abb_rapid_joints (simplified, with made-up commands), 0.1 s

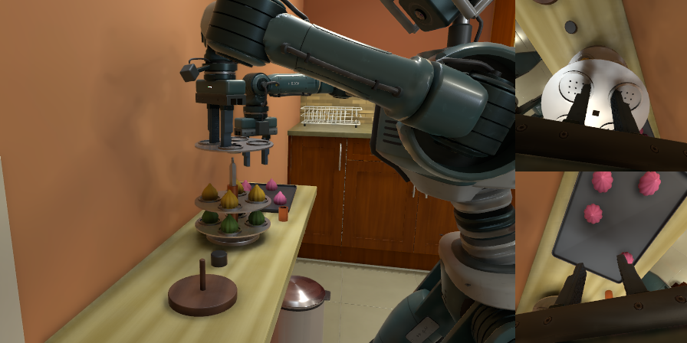R joints 104 53 -102 101 -81 88 -87, 465 -255 982, -1 1 -100, -71 -70 0, 46. L joints 111 17 -94 85 -71 93 -57, 467 30 1078, 1 -1 -100, 82 -57 2, 31. Torso joints 379. Base. Camera 188 800 1188, 24 -95 -21, -97 -25 1
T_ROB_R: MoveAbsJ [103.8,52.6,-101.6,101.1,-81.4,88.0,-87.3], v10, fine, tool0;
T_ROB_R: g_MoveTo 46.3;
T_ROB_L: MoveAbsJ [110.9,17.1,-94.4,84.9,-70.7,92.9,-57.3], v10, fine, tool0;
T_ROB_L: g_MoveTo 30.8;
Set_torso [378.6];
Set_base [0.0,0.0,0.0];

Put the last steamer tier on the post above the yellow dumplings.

T_ROB_L: MoveAbsJ [110.6,17.5,-94.8,85.5,-71.3,92.4,-56.8], v30, fine, tool0;
T_ROB_L: g_MoveTo 0.1;
